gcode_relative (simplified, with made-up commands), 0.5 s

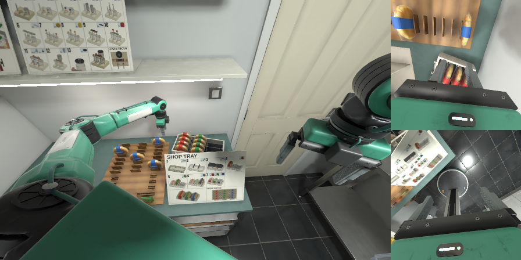R 403 -130 524, 0 0 -100, 0 -100 0, 110. L 621 513 195, -1 0 -100, 89 45 -1, 44. Base. Head 26 43. Camera 130 38 810, 65 32 -68, 44 -90 0

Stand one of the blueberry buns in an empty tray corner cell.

T1 G91 G1 X0.0 Y0.3 Z0.0
T2 G91 G1 X-12.0 Y63.8 Z-42.6 A-0.3 B-0.3 C3.3 S44.3
